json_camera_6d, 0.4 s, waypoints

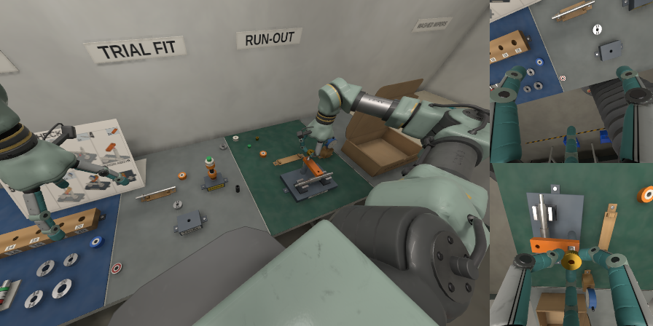R 272 -45 668, 0 68 73, 11 -73 68, 26, tips 0 -21 145, 18 10 145, -19 10 145. L -366 77 369, -1 68 73, 83 -40 38, 142, tips 0 82 147, 71 -41 147, -71 -41 147. Base. Camera 615, 0 -68 -73
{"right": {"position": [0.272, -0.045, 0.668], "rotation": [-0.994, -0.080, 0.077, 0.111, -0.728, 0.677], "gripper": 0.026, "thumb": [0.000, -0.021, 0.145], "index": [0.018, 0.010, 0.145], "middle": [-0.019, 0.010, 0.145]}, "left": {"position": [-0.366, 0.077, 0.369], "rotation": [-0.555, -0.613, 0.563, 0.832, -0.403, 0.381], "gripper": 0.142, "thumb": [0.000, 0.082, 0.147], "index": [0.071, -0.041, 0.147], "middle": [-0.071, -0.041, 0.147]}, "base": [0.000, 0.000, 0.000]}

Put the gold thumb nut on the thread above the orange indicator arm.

{"right": {"position": [0.271, -0.036, 0.680], "rotation": [-0.994, -0.080, 0.077, 0.111, -0.728, 0.677], "gripper": 0.011, "thumb": [0.000, -0.006, 0.138], "index": [0.000, 0.000, 0.134], "middle": [-0.001, 0.000, 0.135]}, "left": {"position": [-0.366, 0.077, 0.369], "rotation": [-0.555, -0.612, 0.564, 0.832, -0.404, 0.380], "gripper": 0.142, "thumb": [0.000, 0.082, 0.147], "index": [0.071, -0.041, 0.147], "middle": [-0.071, -0.041, 0.147]}, "base": [0.000, 0.000, 0.000]}
